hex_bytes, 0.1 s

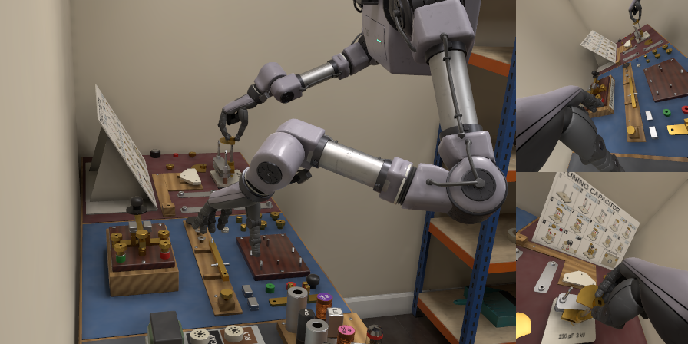R -52 573 1884, -6 100 -3, -99 -6 16, 13, tips 15 31 124, 22 60 125, 5 59 124, -12 43 56, -28 40 50. L -17 532 1093, -3 100 4, 67 5 -74, 96, tips 15 12 123, 26 -105 124, 5 -106 125, -16 -106 122, -40 -102 103. Base. Camera 721, 2 34 94, 100 -5 0

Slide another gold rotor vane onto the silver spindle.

8007FC84B800800800FFF80682D7ED8007ED7F98007EE7F8800800800800800800800800800800800800000800800800800800800800800800800800800800800800800800800
